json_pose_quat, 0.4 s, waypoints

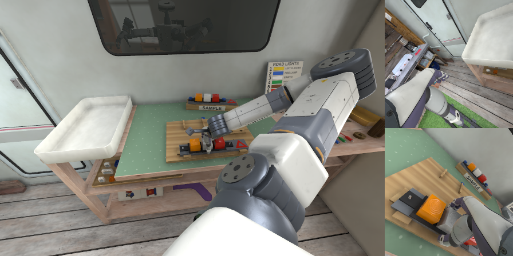R 297 -540 41, -2 -1 -100, 62 -79 0, 63, tips 15 6 125, 24 84 125, 6 84 126, -10 43 56, -22 42 51. L 625 2 258, 0 0 -100, -100 0 0, 96, tips 15 12 123, 21 -106 124, 4 -106 125, -13 -107 122, -28 -104 102. Base. Head -59 39. Camera 94 -73 552, 40 -67 -63, -86 -52 0
{"right": {"position": [0.297, -0.540, 0.041], "rotation": [0.002, 0.945, 0.328, -0.009], "gripper": 0.063, "thumb": [0.015, 0.006, 0.125], "index": [0.024, 0.084, 0.125], "middle": [0.006, 0.084, 0.126], "ring": [-0.010, 0.043, 0.056], "little": [-0.022, 0.042, 0.051]}, "left": {"position": [0.625, 0.002, 0.258], "rotation": [0.000, 0.707, -0.707, 0.000], "gripper": 0.096, "thumb": [0.015, 0.012, 0.123], "index": [0.021, -0.106, 0.124], "middle": [0.004, -0.106, 0.125], "ring": [-0.013, -0.107, 0.122], "little": [-0.028, -0.104, 0.102]}, "base": [0.000, 0.000, 0.000], "head": [-1.026, 0.675]}

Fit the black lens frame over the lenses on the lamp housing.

{"right": {"position": [0.297, -0.540, 0.058], "gripper": 0.083, "thumb": [0.015, -0.003, 0.125], "index": [0.024, 0.095, 0.125], "middle": [0.006, 0.095, 0.126], "ring": [-0.010, 0.040, 0.062], "little": [-0.021, 0.038, 0.056]}}
